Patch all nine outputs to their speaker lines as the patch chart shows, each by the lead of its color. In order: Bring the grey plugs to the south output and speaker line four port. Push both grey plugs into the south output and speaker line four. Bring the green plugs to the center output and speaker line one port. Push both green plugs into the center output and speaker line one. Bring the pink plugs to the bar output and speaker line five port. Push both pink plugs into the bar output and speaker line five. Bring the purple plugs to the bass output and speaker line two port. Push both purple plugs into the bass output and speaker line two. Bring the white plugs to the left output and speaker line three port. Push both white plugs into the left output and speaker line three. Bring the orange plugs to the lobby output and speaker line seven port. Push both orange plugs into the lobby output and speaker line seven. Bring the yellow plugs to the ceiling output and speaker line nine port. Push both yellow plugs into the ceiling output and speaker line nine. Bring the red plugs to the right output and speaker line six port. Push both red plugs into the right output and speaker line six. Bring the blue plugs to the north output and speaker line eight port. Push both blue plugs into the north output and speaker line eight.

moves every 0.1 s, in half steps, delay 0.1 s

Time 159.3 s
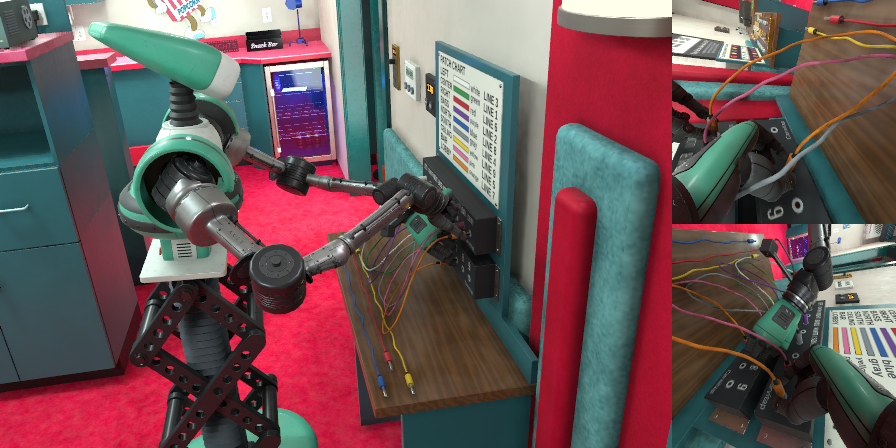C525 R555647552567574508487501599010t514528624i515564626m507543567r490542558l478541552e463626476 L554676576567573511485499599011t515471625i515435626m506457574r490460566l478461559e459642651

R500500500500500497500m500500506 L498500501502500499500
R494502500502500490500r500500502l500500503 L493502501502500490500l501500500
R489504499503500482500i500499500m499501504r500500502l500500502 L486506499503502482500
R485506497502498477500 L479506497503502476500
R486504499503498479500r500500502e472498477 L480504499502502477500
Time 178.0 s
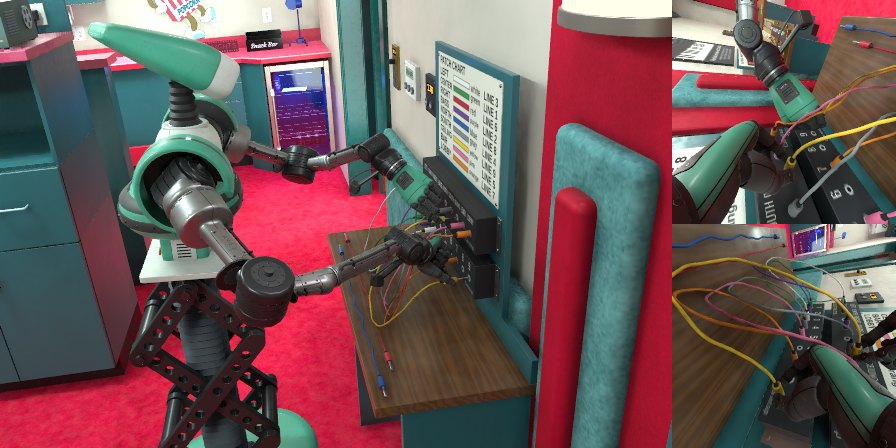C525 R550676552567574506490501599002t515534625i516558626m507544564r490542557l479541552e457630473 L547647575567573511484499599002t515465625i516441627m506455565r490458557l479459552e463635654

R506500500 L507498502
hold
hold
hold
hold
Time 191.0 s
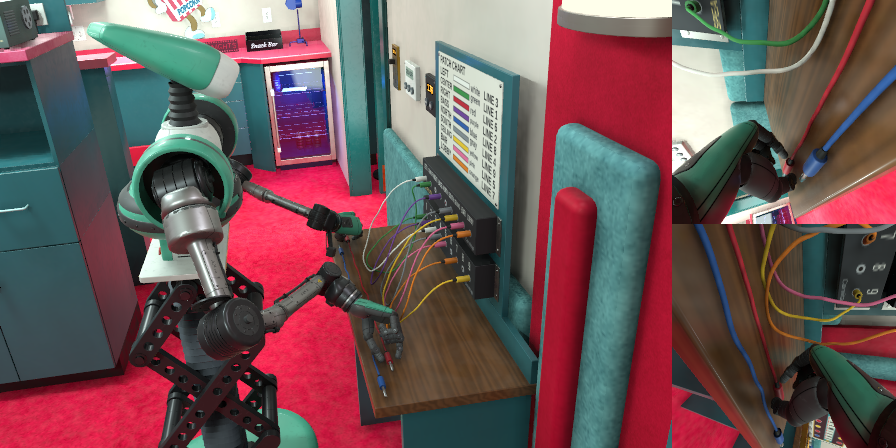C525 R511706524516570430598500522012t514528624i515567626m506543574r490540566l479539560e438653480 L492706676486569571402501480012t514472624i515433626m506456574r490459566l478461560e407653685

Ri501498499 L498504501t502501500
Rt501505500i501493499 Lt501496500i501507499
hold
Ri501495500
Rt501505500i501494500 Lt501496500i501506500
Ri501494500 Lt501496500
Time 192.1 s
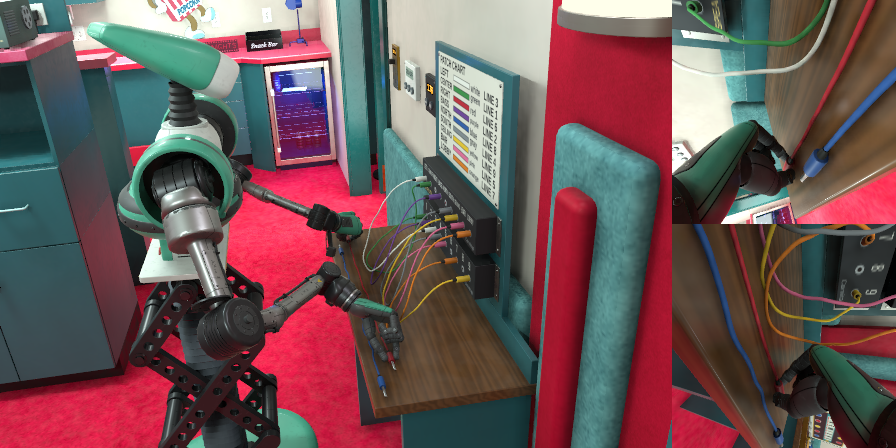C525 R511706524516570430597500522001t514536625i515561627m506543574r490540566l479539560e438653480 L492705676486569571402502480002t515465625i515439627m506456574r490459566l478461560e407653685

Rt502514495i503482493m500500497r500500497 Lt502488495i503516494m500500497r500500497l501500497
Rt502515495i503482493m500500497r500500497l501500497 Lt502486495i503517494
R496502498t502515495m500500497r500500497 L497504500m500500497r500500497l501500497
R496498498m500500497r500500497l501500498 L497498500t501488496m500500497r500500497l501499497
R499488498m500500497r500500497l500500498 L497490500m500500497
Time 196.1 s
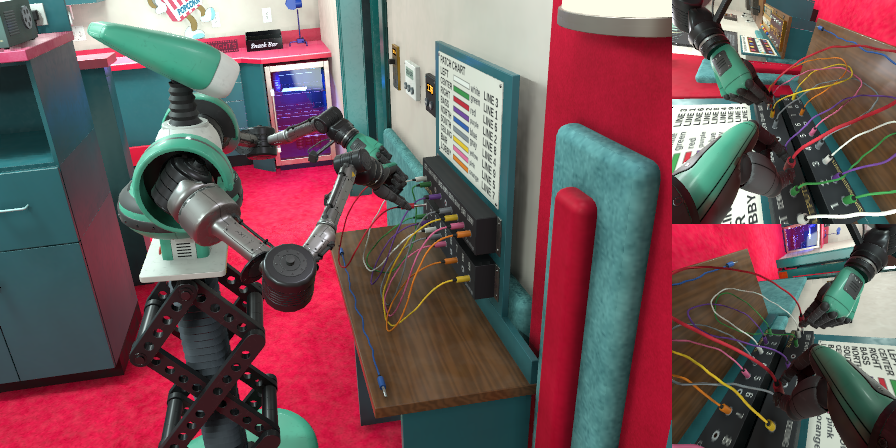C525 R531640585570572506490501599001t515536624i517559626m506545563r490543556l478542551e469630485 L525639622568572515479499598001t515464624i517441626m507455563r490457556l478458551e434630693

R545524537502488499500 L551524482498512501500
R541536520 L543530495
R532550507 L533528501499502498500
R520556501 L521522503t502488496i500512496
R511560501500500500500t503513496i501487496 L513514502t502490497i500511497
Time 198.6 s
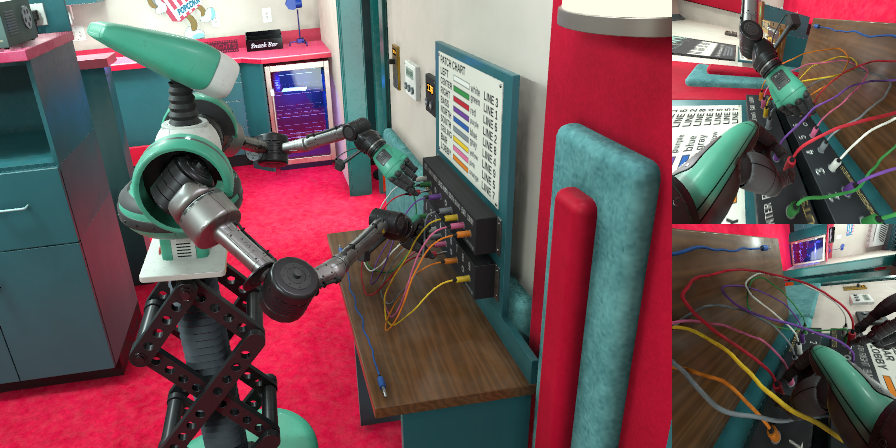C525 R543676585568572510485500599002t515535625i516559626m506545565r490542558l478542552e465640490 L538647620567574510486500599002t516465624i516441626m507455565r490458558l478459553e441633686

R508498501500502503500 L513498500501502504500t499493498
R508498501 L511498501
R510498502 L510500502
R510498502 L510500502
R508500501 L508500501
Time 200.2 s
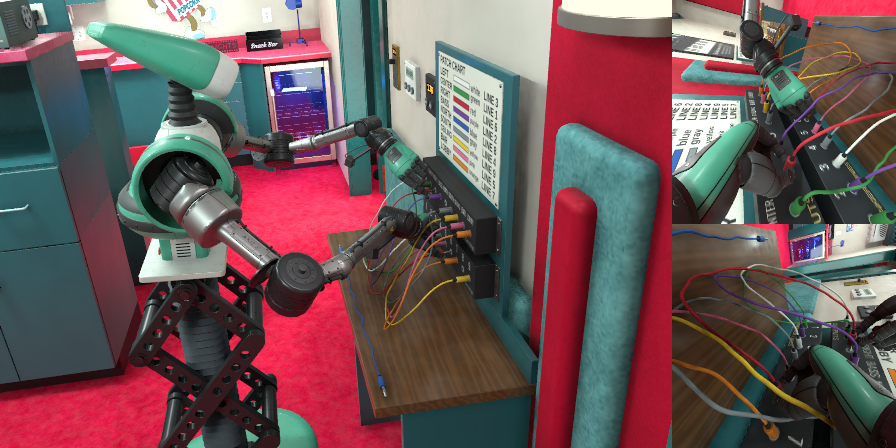C525 R548676586568573510486500599001t516535625i517558626m506545564r490543557l478541551e468639494 L544647621565575510487499599001t517465624i516442626m507455564r490457557l478458552e446632683

R520500501t501522492i503478491r499500499 L518502503t500480492i504520492
Rt502524490i504475489 Lt500477491i504522491
Rt502525490i502474488 Lt500482493i502518493
Rt500518493i500480491m500499502r500499502l500499501 L507502502t499494498i498506498
Rt499504498i500495497m500499507r500498506l501499503 Lt500501500i499499500
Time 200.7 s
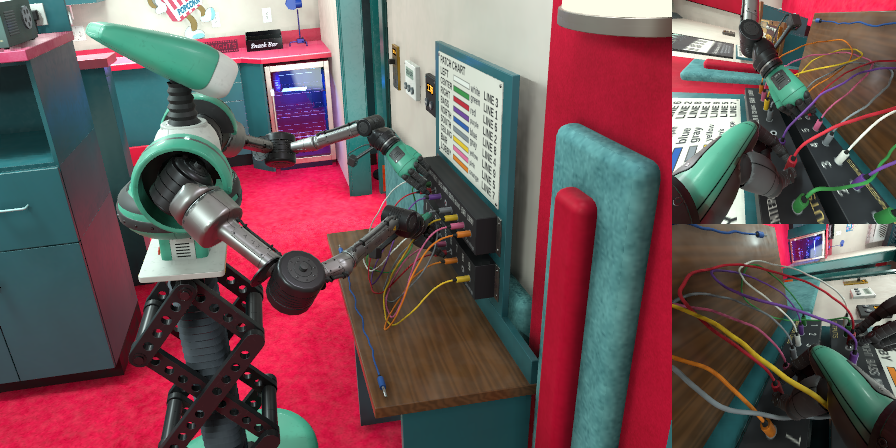C525 R549676586568572510486500599001t516535625i516558626m506545563r489543556l478541551e468639494 L546647621566575510487498599001t517464624i517442626m507455563r490457556l478458551e447632682

Rt499495499i499505499l501498507 Lt500501500i500498500
Rt499494500i498507500m500499508r500499507l501499505 Lt500502500i500498500
Rt499494500i498507500m500500505 Lt499502500i499498500
Ri498504500m500499503r500499503l500500502 Lt499504500i499496500
Rt500499500i499501500m500500502r500500502 Lt500503500
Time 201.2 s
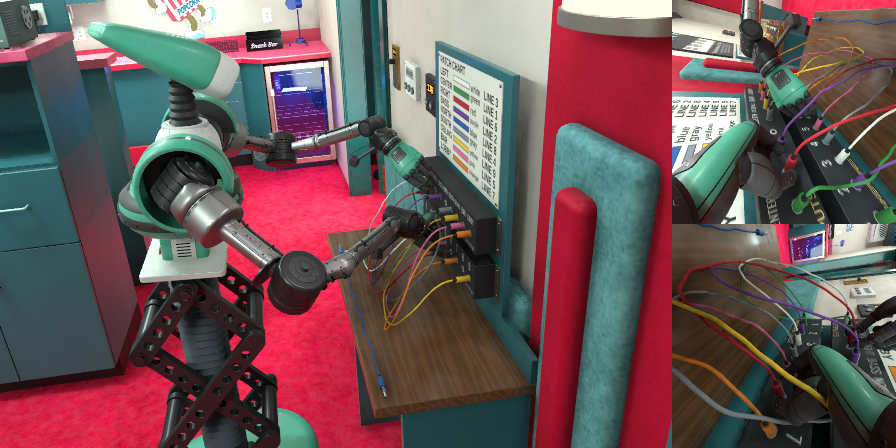C525 R550676586568572510486500599010t515529624i516565625m507543573r490541565l479539557e469639494 L547647621566575510487498599006t517468624i516439626m507455563r490457556l478458551e447632682

Rt500501500i500499500l500500502 Lt500501500m500501504r500501502l500500501
R503498500500500503500 Lt499500500r500502506l501503503
R503500500 Lt499500500m499501508r500501505l501502506
R496502498500500494500 L494504500501500489500r500501503l501502504
R490504498503502485500 L487506500503500479500r500500502l500500504
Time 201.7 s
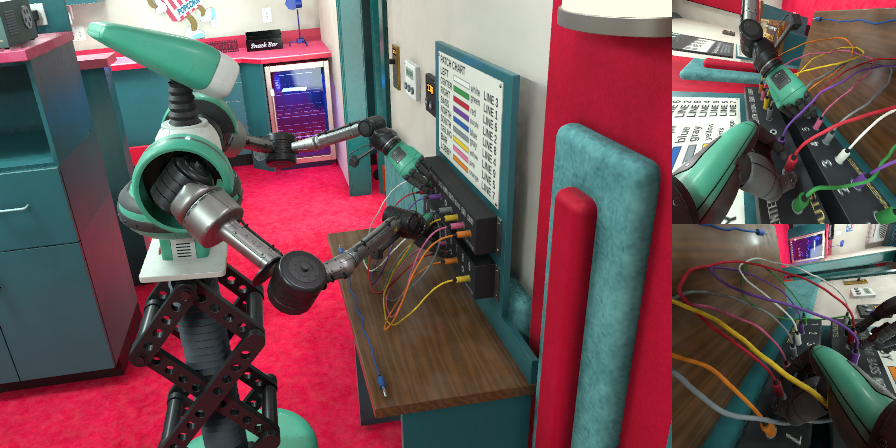C525 R550676586569572510486500599009t515529624i515564625m507543574r490541566l478539559e468640494 L547647621566574510486498599009t516470624i515435626m506457569r490459561l478461556e446633683

R486504499501502480500 L483506499502500475500t499501500m500500502r500500502
R484506500501500480500 L483504499502500475500m500500502r500500502
R490504498 L490504498501500483500m500500502r500500502l501500502
Lm500500502r500500502
R500500500500500500500 Lm500500502
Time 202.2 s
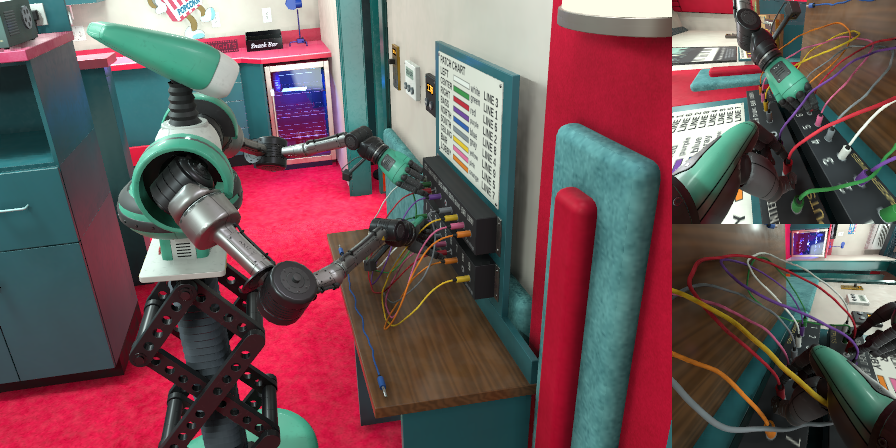C525 R548677586579561510487500599009t515529624i515564625m507543574r490541566l478539559e463643491 L544648621579560511486499599010t515471624i515435626m506457573r490459564l479461559e439636686

L500500500r500501501
Lr500501501
hold
hold
hold
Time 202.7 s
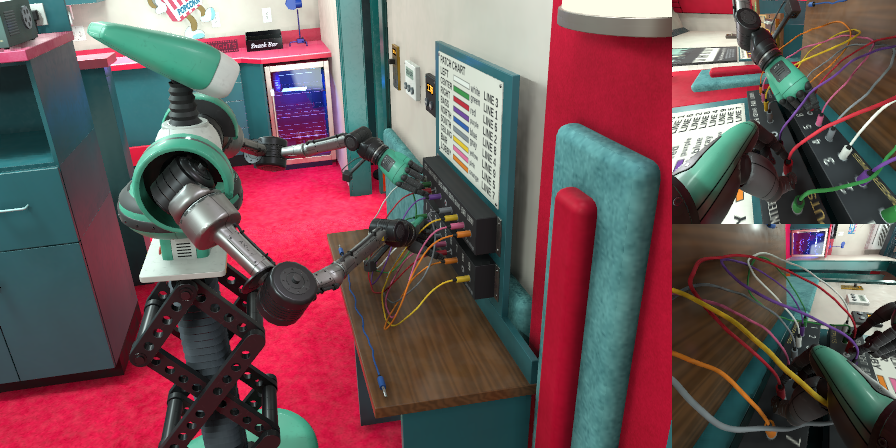C525 R548677586578561510487500599009t515529624i515564625m507543574r490541566l478539559e463643491 L544648621579560511486499599010t515471624i515435626m506457574r490460566l479461560e439636686

R500498500
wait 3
Rt500504500i500495500 Lt500496500i501507499
hold
Rt500504500
Rt500504500i501495500 Lt500497500i500501500
Rt500499500i501495500 Lt500497499i500504499
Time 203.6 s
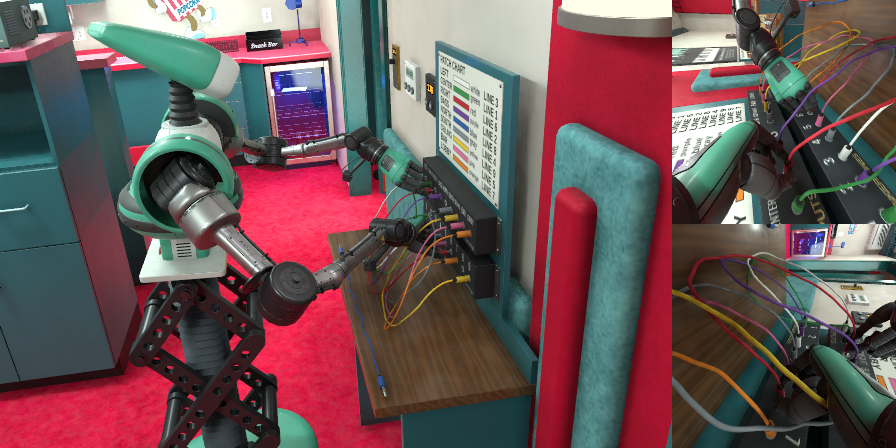C525 R548677586579561510487500599004t515533624i516560626m507543574r490541566l478539559e463643491 L544648621579560511487499599004t515468624i516441625m506457574r490460566l479461560e439636686

Rt500505499i501494499 Lt501487496i502514495m500500498r500500498l500500498
Rt501517495i503483494m500500498r500500497l501500498 Lt502478491i504524489m500500497r500500497l500500497
R500500500t503528490i505474488m500500497 Lt503475489i505526487m500500497l501500497
R503500500t503529488i505472486m500500497l501500497 L503500500t503475490m500500497r500500497l501500497
R510500499500500497500t503529488m500500497r500500497 L507500502m500500497r500500497
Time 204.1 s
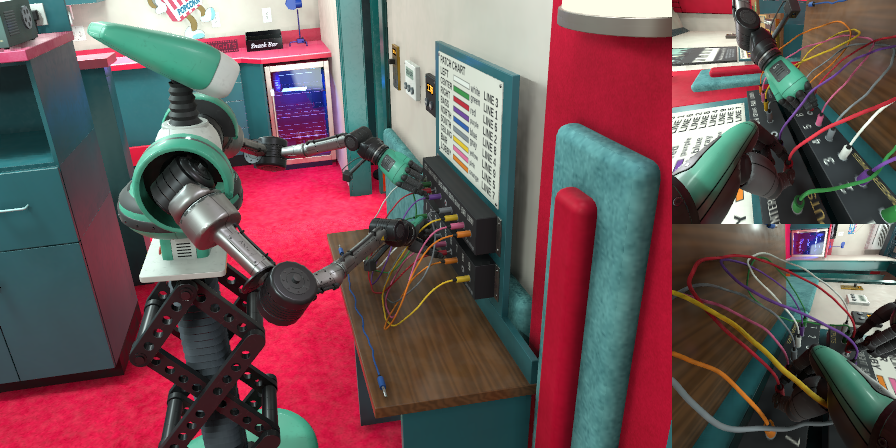C525 R548677586578561510487500599001t515535624i516557626m507543572r490540564l479539558e463643491 L544648621579560511486499599000t515465623i517443625m506457571r490460563l479461557e439636686

R516498500m500500497l501500498 L511498504498500501500m500500497l500500498
R520498499i505472486m500500497r500500497l500500498 L518500506i504525488m500500497r500500497l500500498
R524500498500502500500m500500497r500500497l500500498 L521500506
R527500498 L524500506m500500497r500499497l500499498
R528500499m500500497r500501497l500501498 L525502508
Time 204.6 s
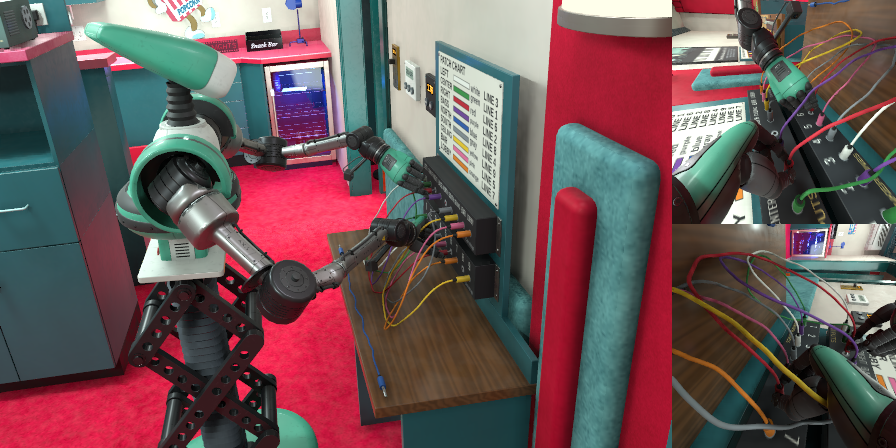C525 R549676586579561510487500599000t517535624i517557626m507543568r490540560l479539554e464642492 L545647621579561511487500599001t517465624i517443625m506457567r490460559l479461554e440636685

R531500499 L526502509t501475489m500500497l500499498
R528502499m500500497r500501498l500501498 L529504509
R526502499 L525504508m500499498r499499499l500499499
Rm500501498r500501498l500501499 L519502507
hold
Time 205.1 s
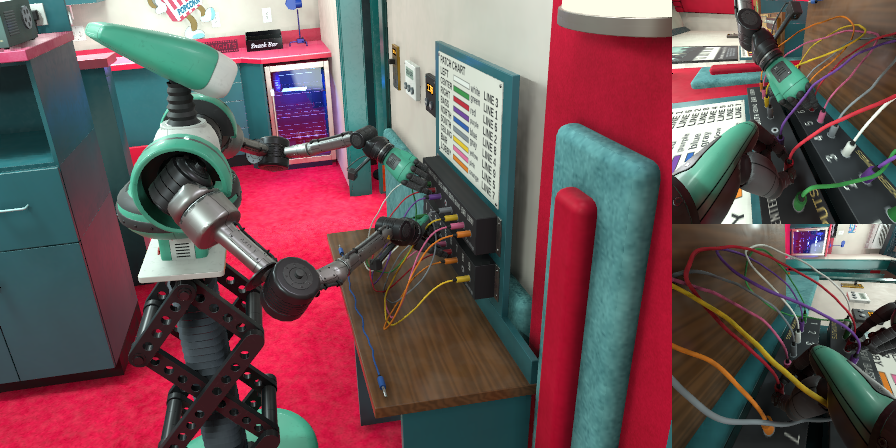C525 R551676586579561510487500599000t517535624i517557626m507543564r490541557l478541552e466642493 L548648621579561511487500599001t517465623i517443625m506456564r490459557l478459552e442635684

R517502498 L512502505m500499499r500499499l500499499
R510502499 L506502500
R504502499 L502504499
R502502499 L499502498
L498502501
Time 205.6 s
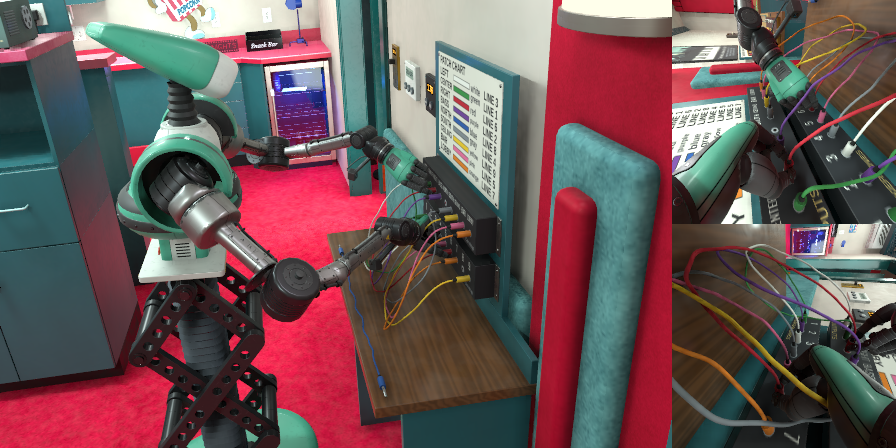C525 R551676586579560510487500599001t516535625i517557626m507544563r490542556l478541551e465642493 L547648621579561511487500599002t516465623i517443625m506455563r490458556l478458551e441636685

R506502500 L503502500
R508500501 L504502502
hold
hold
Rt502526489i504475488r500501500 Lt501487496i502513495
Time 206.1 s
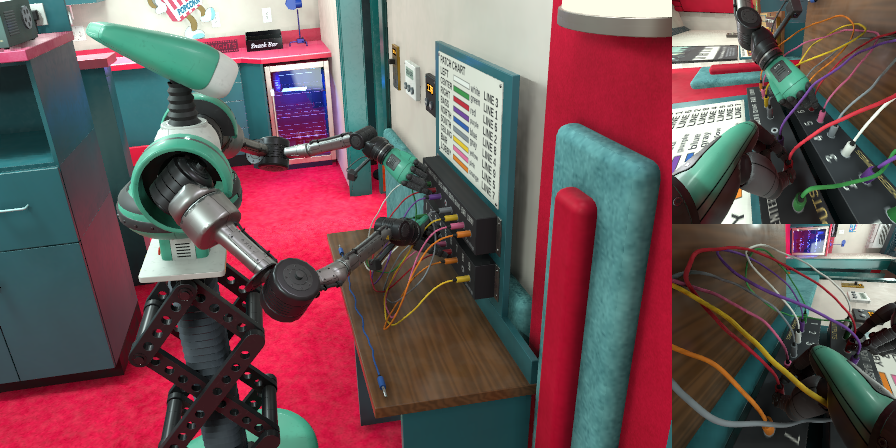C525 R551677586579561510487501599001t516535625i517557626m507544563r490542556l478541551e465642493 L547648621579561511486500599002t516465623i517443625m506455563r490458556l478458551e441636684

Rt501513495i502488495m500500502r500500503l500500501 Lt500499500i500500501
Rt499499499i499503499m500499507r500498508l501498505 Lt500501500i500499500
Rt499493500i498508500m499499510l501498507 Lt500501500i500499500
Rt499492500i498509500r500499503 Lt500502500i500499499
Rt499493500i498508500m500500505r500500502l500499504 Lt500503500i500498500
R500500500t500498500i500503500r500500502l500500502 L502498499t500504500i499497500
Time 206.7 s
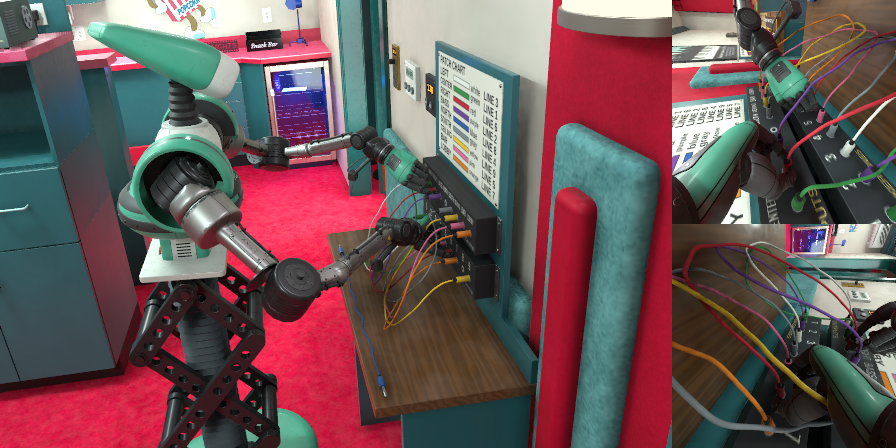C525 R552677586579560510487501599012t515527624i515566625m506543574r490540563l479539558e465642493 L548648622579561511486500599006t516468624i517439625m506455563r490458556l478458551e441636685

Ri499500500
Ri500499500r500500502 Li499497500m500500502r500502502l500501501
Ri500499500 Lm500501507r500502506l501502505
Lt499501501i499498500m500501505l500502504
Lm500501507l501502504
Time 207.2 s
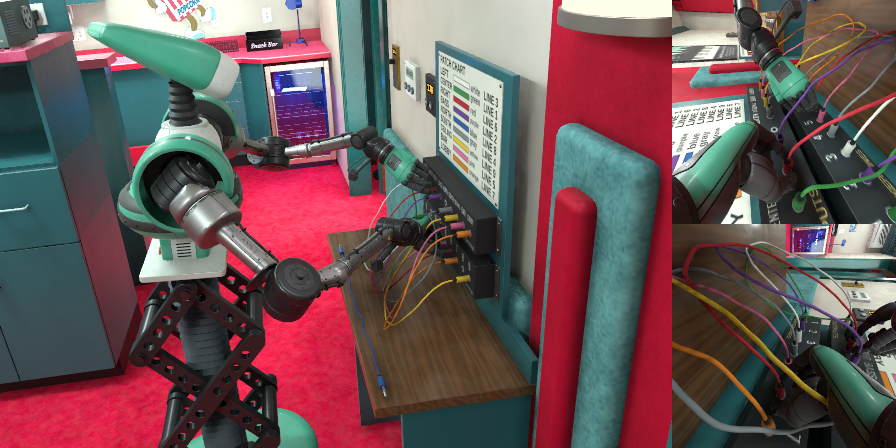C525 R552677586579560510487501599012t515527624i515566625m507543574r490540566l479539560e465642493 L548648621579561511486500599011t516471624i516435625m506456568r490460561l478460554e441636684

R497496500 L497496500m500499504r500500502l500501504
R494492500 L494492500r500500502l501500504
R486484499 L486486499m500500502r500500502
R475472498 L473478497r500500502
R461460494 L456470495r500500502l500500501
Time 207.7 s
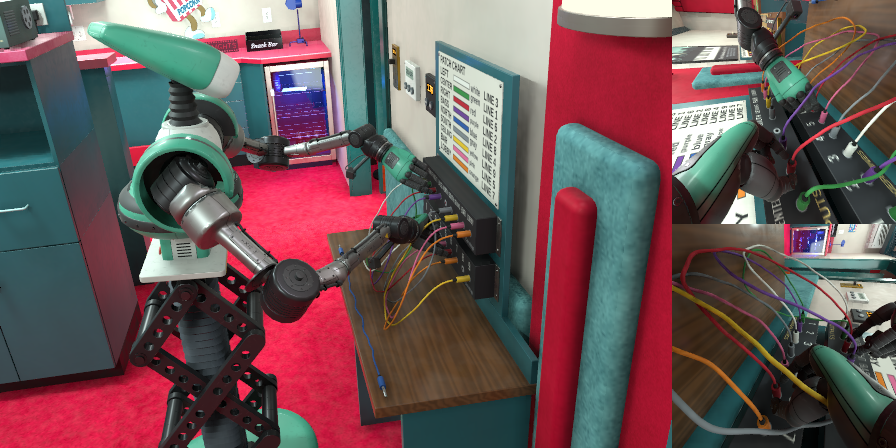C525 R549673586579560510487500599012t515527624i515566625m507543574r490540566l479539560e464642491 L545645621579561511487500599012t515472625i515435625m507456572r490460564l479461559e440635686

R447448493 L438466493500498500500m500500502r500500502
R433438492 L428470496500494500500
R421430491 L426480503498490501500
R423432487500502500500 L439494515498484501500m500500501
R429438482500506500500 L457508527498476504500
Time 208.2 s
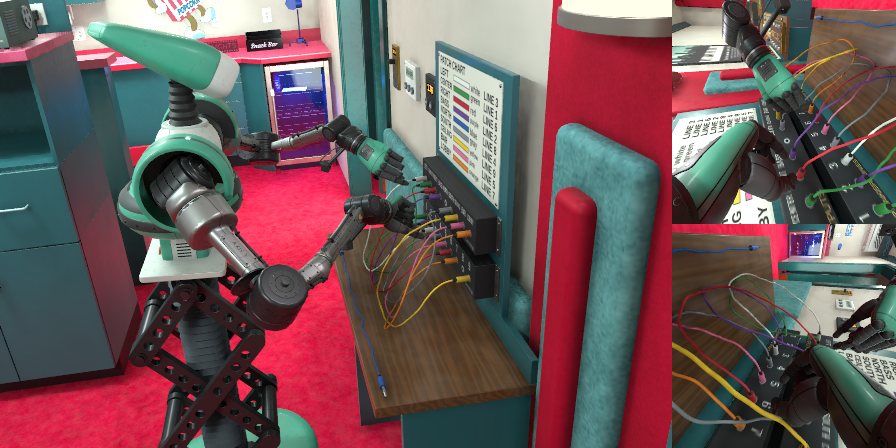C525 R531657584580560510488500599012t515528624i515566625m507543574r490540566l479539560e459640482 L527639621578561516479500598012t515472625i515435625m507456574r490460566l478461560e430633693

R445454473500512503500 L475516538498468504500
R467470462500520503500 L483522544498464504500
R488486452501528504500 L488524547498462504500
R503500445501534504500 L488526547498462504500
R511508440501538504500 L488524547498462504500
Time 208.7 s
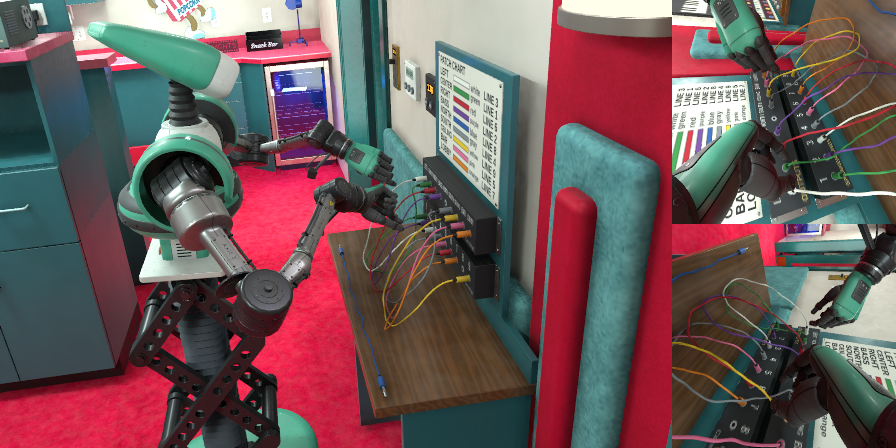C525 R524650572578562494508499600012t515528624i515566625m507543574r490540566l479539560e453638476 L522645634567564538449501586012t515472625i515435625m507456575r490460566l478461560e423635695

R515510437501538504500e484498485 L489524549498462504500
R515510437501538504500 L491524548498462504500
R515510437501538504500 L491526548498462504500
R515510437501538504500 L488524547498462504500
R515510437501538504500 L488524547498462504500
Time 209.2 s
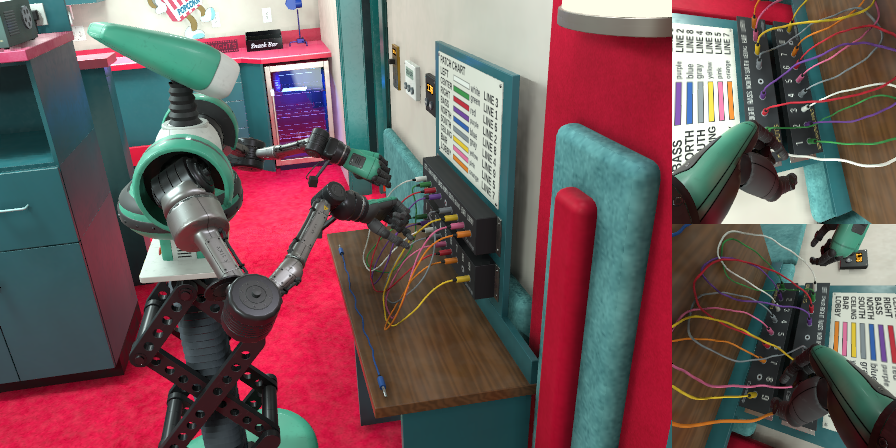C525 R527653554569566469542499591012t515528624i515566625m507543574r490540566l479539560e449638473 L518652647548567557423501564012t515472625i515435625m507456575r490460566l478461560e420638694

R516510439501538504500 L487530546498462504500
R517510437500538506500 L481536540500462503500
R515512437501538504500 L472548532500462503500
R510516436501538504500 L461562523498464501500
R502526435500536503500 L449576515500464500500
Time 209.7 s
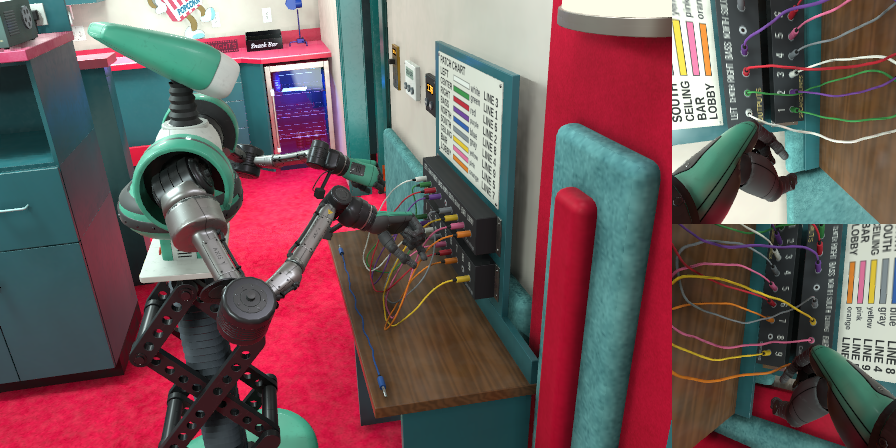C525 R530657536551569449571500571012t515528624i515566625m507543574r490540566l479539560e447639472 L511663658525569568406501534012t515472625i515435625m507456575r490460566l478461560e417644691

R491536434500534503500 L440586507501464502500e474530483
R478550432498532501500 L440588501501466502500
R468564430500530500500 L442584497501468502500
R461570428500530500500 L448580495501470502500
R457572429500530500500 L454574492501472502500
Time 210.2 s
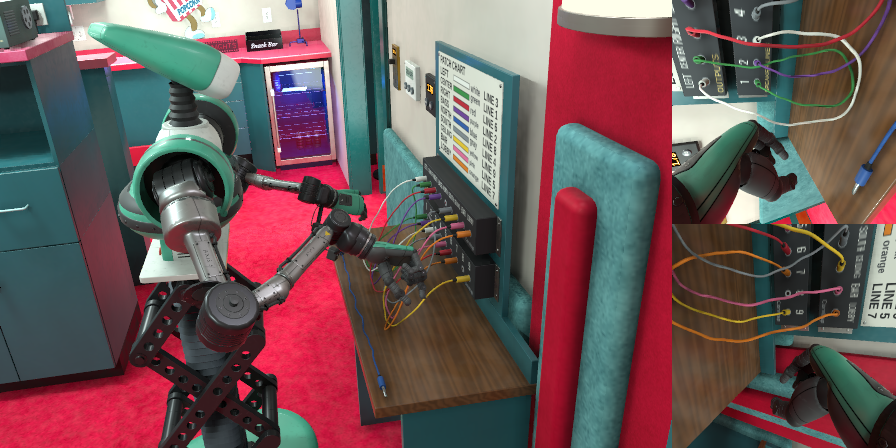C525 R523672517533570437588501547012t515528624i515566625m507543574r490540566l479539560e437638466 L495686659503569572400501504012t515472625i515435625m507456575r490460566l478461560e410652685

R458572436498528501500 L461564489500478500500
R460572445498528501500e474496491 L470554486500482500500
R460568460498526501500 L478540490500486500500
R461564476500524500500 L485528492501492502500
R462560490500520500500 L492516497501496502500
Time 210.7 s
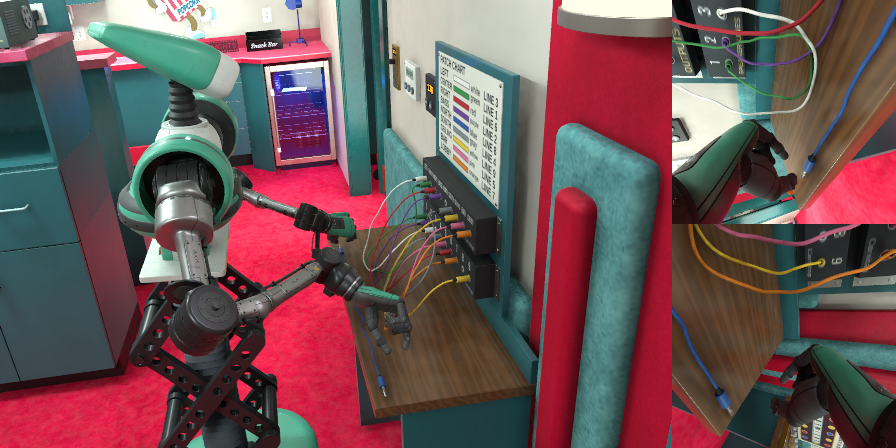C525 R512690504516570430597501524012t515528624i515566625m507543574r490540566l479539560e430638465 L487699656492569572401501488012t515472625i515435625m507456575r490460566l478461560e407658678

R467552499500518500500 L497504500500498500500
R474540504498514501500 L500500500
R483526504498508501500
R491514502499504498500
R496506501500502500500
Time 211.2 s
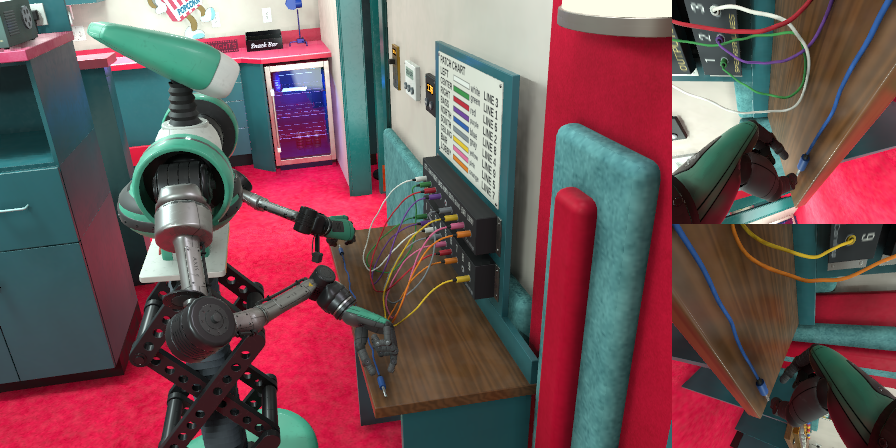C525 R505700504509569428599501513012t515528624i515566625m507543574r490540566l479539560e427645468 L487700656491569572401501487012t515472625i515435625m507456575r490460566l478461560e407658678

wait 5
R502500499
hold
hold
hold
R501506502 L501506502500502500500
R504516502500498500500 L504512502500504500500
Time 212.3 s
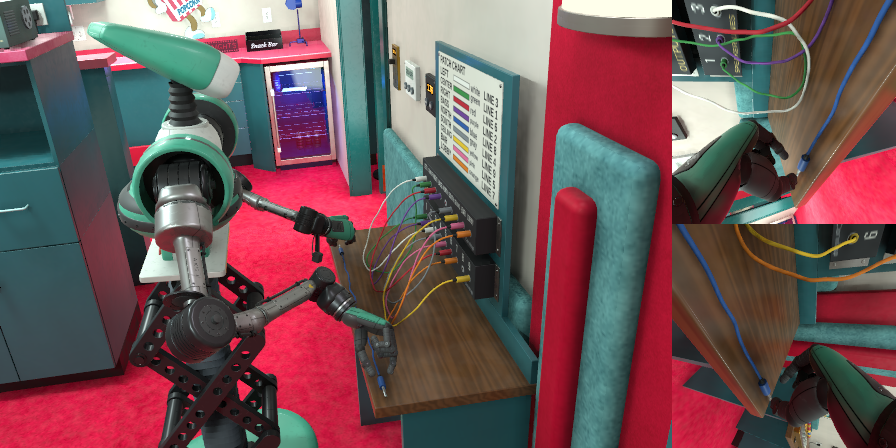C525 R506700504508569428599501513012t515528624i515566625m507543574r490540566l479539560e427645469 L487700656491569572401501488012t515472625i515435625m507456575r490460566l478461560e407658678

R504524502 L504518502500506500500
R501526502 L503522500
R497522500502500499500 L500522500
R494516500 L500518500
R494508500 L497514500
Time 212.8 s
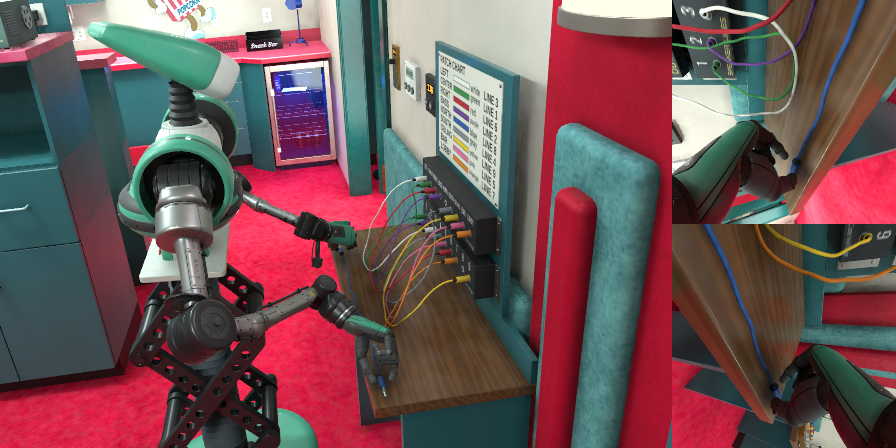C525 R506706504509570429599501514012t515528624i515566625m507543574r490540566l479539560e427647470 L488705656493569572400501490012t515472625i515435625m507456575r490460566l478461560e406659678

R494504500 L496508498
L494504500
Ri500499500 Lt501501500
Li500501500
Rt501501501i501496500 L497504500t502497500i501504500
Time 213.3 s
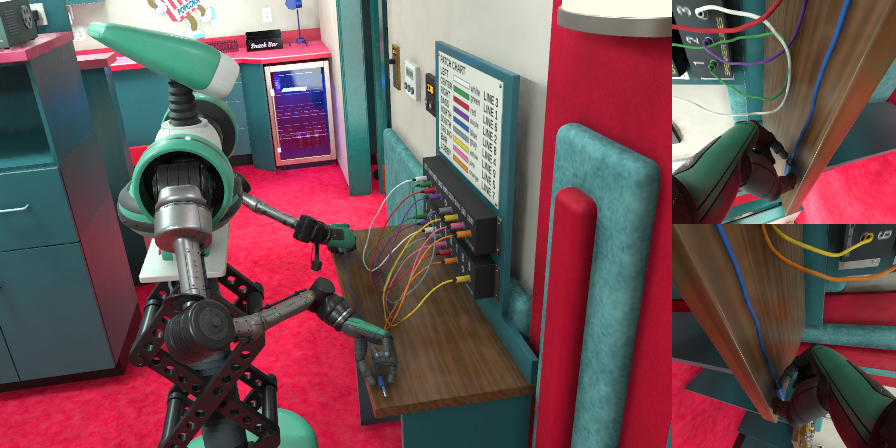C525 R505707504509570429599500514012t514528624i515567626m507543574r490540566l479539560e426647470 L487706656494569572400501491012t514471624i515433626m507456575r490460566l478461560e406659677

Rt501504500i501494500 Lt501495500i501506500
hold
Rt501506500i501493500 Lt501494500i501508500
Ri501492499 Lt501495500i501509499
Rt500504500i501492499 Lt501495500i502510499
Rt500505500i501491499 Lt501495500i502512499
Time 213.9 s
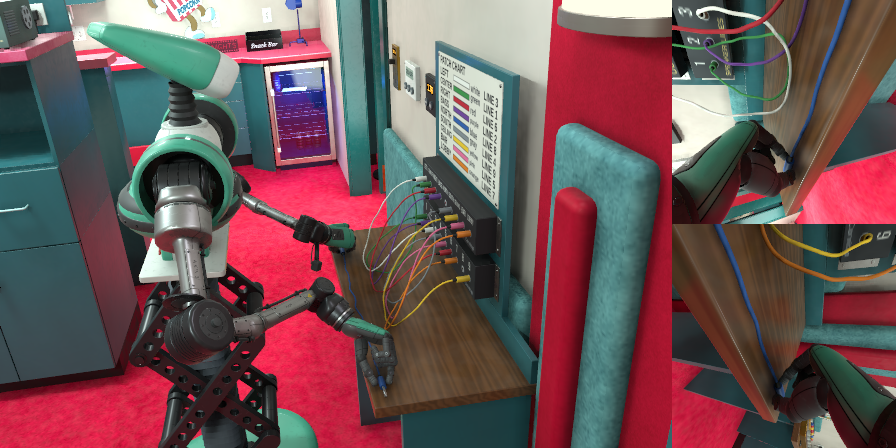C525 R505706504510570429599500514004t515534625i515562626m507543574r490540566l479539560e426647470 L487706656494569572400502491004t514465625i515437627m507456575r490460566l478461560e406659677

Rt500502499i500496499 Lt500499500i501509499
Rt501506498i502492497m500500499r500500499l500500499 Lt501494498i502511497m500500499
R499504498t501511496i502486495m500500497r500500497l500500497 Lt502488495i503515494m500500497r500500497l500500497
Rt502514495i503483493l501500497 Lt503481493i503515493l501500497
R497498500i503483494m500500497r500500497 L496500501m500500497r500500497
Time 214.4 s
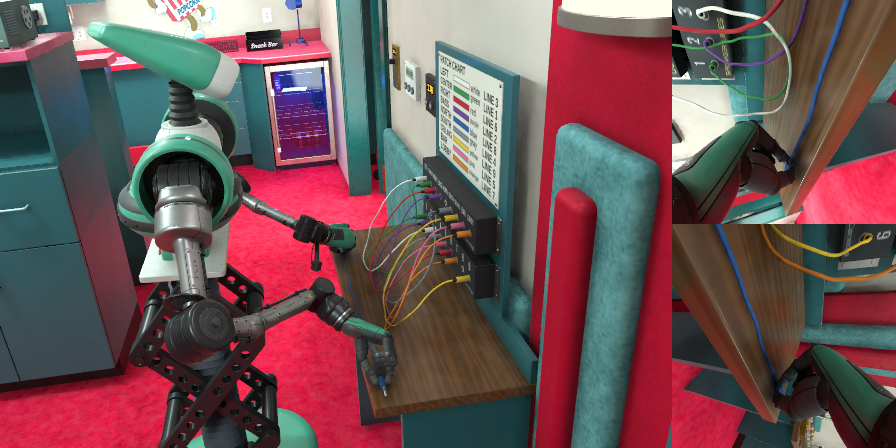C525 R505706504510570429599500514001t515536624i515560626m507543573r490540564l478539558e426647470 L487706656494569572400502491001t514465625i515441627m507456573r490460564l478461558e406659677

R497492500m500500497r500500497l501501498 L497496503t502482494i503520493m500500497r500500497l501499498
R500482500t501512497i502487496m500500497r500500497l501500498 L498484501t502484495m500500497l501500498
R500474500t500508498i501492498m500500497r500500497l500500498 L500472500t502488497i503516496m500500497r500500497l500500498
R500462500t500506498i501493498m500500497r500500497l500500498 L500462500t502491498i502512497m500500497r500500497l500500498e508490512
R502458499m500500497r500501498l500500498 L498458501i502511497m500500497l500500498
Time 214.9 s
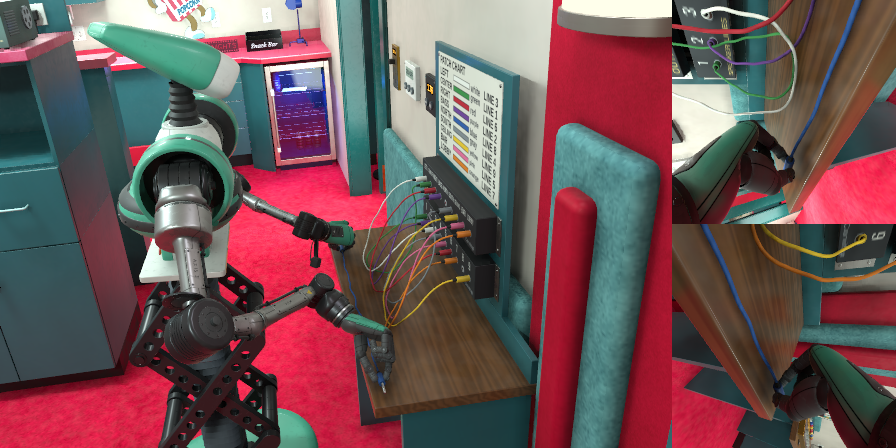C525 R505702504509570429599501514001t515535624i516559626m507544568r490540560l479540555e427645468 L487702656494569572400501491001t515464625i516441627m507456568r490460560l479460555e406658679

R502470499m500500497l500501498 L498472501t501489497m500500497r500499498l500499498
Rm500501498
Rr499501499
Lr499498500
hold
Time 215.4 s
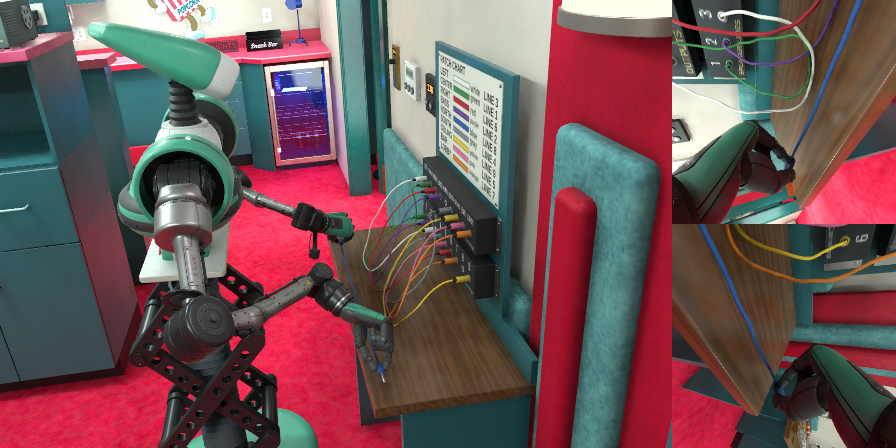C525 R505697504509570429599501514002t515534624i516558626m507545565r490541558l479541552e427643468 L487697656494569572400501490002t515465625i516441627m507456565r490458558l479459553e407657680

hold
R494498500500496500500 L494496500500504500500
R487494500500490500500 L487492498500510500500
R477486501500482500500 L478486496500518500500
R474480507500476500500 L472480495500524500500
R480472523500470500500 L481472490500530500500
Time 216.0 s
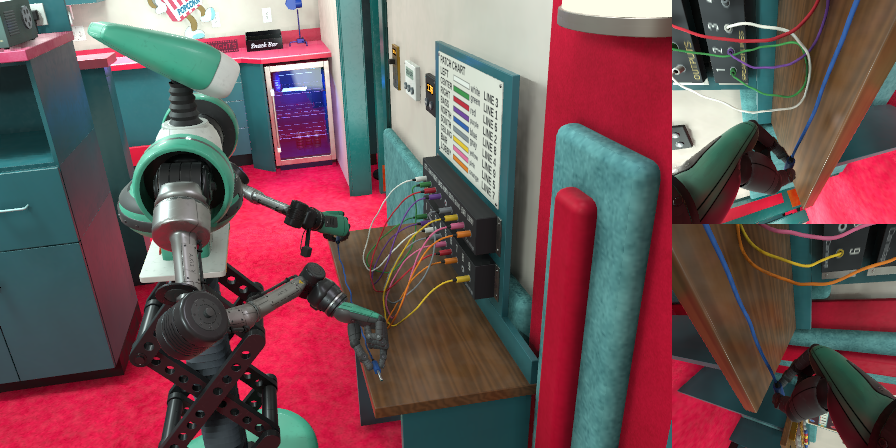C525 R502695504518570430597501526002t515534624i516558626m507545565r490541558l479541552e425636462 L483694655502569573400501503002t515465625i516441627m507456565r490458558l479459553e403652685

R490466540500466500500 L494466484498534501500t502488496
R507462560498464501500 L516458478498536501500t502488497i501510497
R520458575500464500500e521506506 L534454476500536500500t502487496i502512496r500500499
R529454583500464500500 L546452476500536500500t501488496
R531452584501464502500t501509498i501492498r500501500 L547452475500536500500t501487496i502513496m500500499l500499499
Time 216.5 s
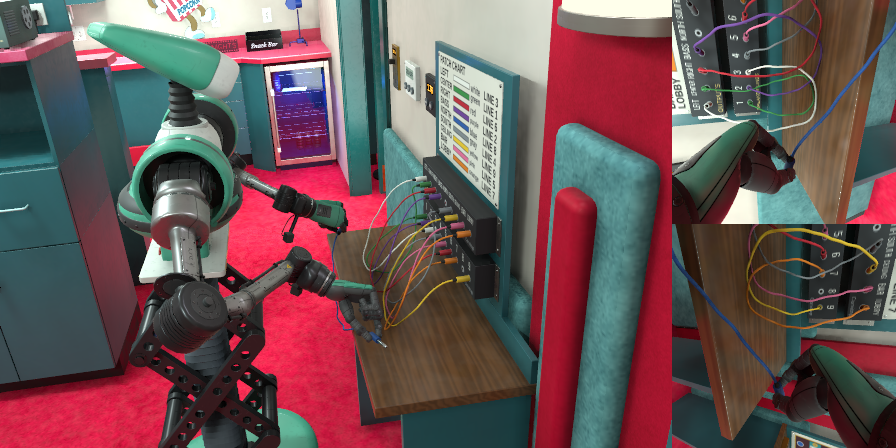C525 R505684521539569439583501555002t515534624i516558626m507545565r490541558l479541552e429634462 L489683649525569568406499535001t515464625i516440627m507456565r490458558l478459552e404644693

R531448582501464502500t501510497i502491497m500500499r500501499l500501499 L547448475499536498500t502486495i502515495r500499499
R530446577502462499500t501512496i502489496m500500498 L544444478500536500500t502484495i502516495m500499498
R529436565502462499500t501513496i502487495r500501498 L538432480500538500500t502483494i503518494r500499499l500500499
R528426550500464500500t501514496i502486495 L534422484499538498500t502482494i503519493
R524414534501464502500 L529410488497536500500r500500499
